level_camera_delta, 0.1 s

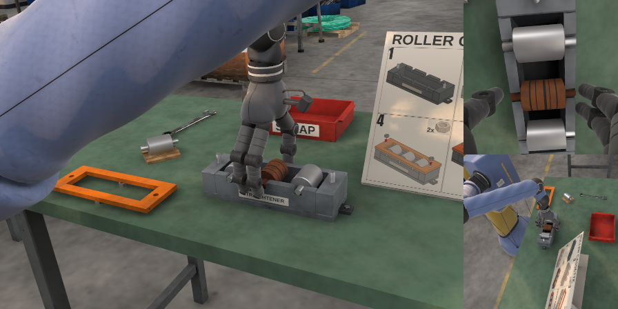R 39 401 781, 0 100 0, -60 0 -80, 108, tips 0 -66 177, 15 64 178, -15 64 178. Base. Camera 1306, -4 42 91, 100 8 0

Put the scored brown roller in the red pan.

R500500500500500500491t500513500i500490500m500500500 B500500500
